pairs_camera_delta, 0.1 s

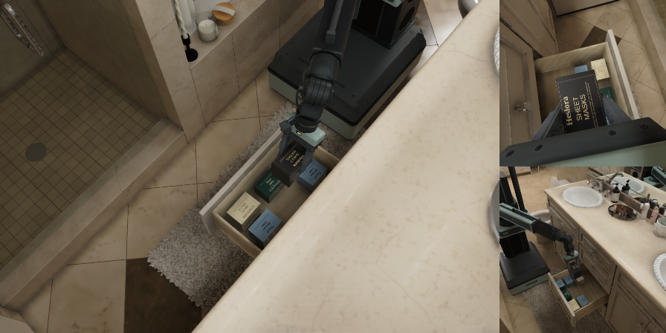R 123 -16 1368, -18 66 73, -75 -57 33, 66. Camera 1576, -6 -43 -90

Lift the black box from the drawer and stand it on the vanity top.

position x=-2 y=-10 z=-20 rotation rx=+0.6 ry=+0.5 rz=-0.3 grip=-10
